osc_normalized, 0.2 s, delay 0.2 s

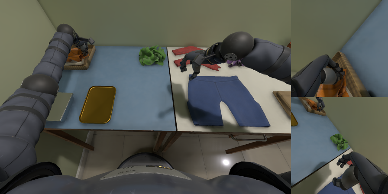R 499 -191 123, 0 0 -100, 91 42 0, 40, tips 15 19 124, 23 74 125, 6 74 125, -10 40 66, -21 39 59. L 771 391 22, 1 24 -97, -100 5 0, 0, tips 13 -41 125, 24 -48 125, 6 -50 126, -10 -41 57, -21 -41 52. Base. Head 0 57. Camera 120 0 515, 54 0 -84, 0 -100 0

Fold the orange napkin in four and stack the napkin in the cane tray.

[0.000, 0.000, 0.000, 0.000, 0.000, 0.000, 0.17, 0.000, 0.000, 0.000, 0.000, 0.000, 0.000, 0.000, 0.000, 0.000, 0.000, 0.000, 0.000, 0.000, 0.000, 0.000, 0.008, 0.027, 0.075, 0.000, -0.015, 0.014, 1.00, -0.001, 0.007, 0.006, 0.003, -0.008, 0.007, 0.002, -0.006, 0.003, 0.004, -0.006, -0.006, 0.000, 0.000, 0.000, 0.000, 0.000, 0.000, 0.000, 0.000]
